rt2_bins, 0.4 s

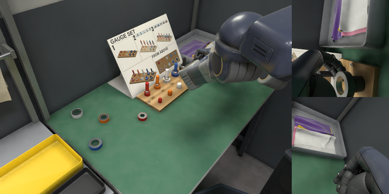R 450 -299 1091, 9 0 -100, 100 -4 9, 0, tips 21 44 80, 17 48 124, 6 43 74, -10 40 66, -22 39 60. L 582 -27 904, 13 50 -86, -97 23 -2, 48, tips 16 -15 124, 24 -77 125, 5 -78 125, -10 -43 56, -22 -42 51. Base. Camera -311 602 1602, 71 -27 -65, -36 -93 0

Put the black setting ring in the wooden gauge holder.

0 128 128 128 128 128 128 255 128 128 128 128 128 128 128 128 128 128 128 128 128 128 128 128 128 126 127 130 130 165 128 128 128 128 128 128 128 128 128 128 128 128 128 128 128 128 128 128
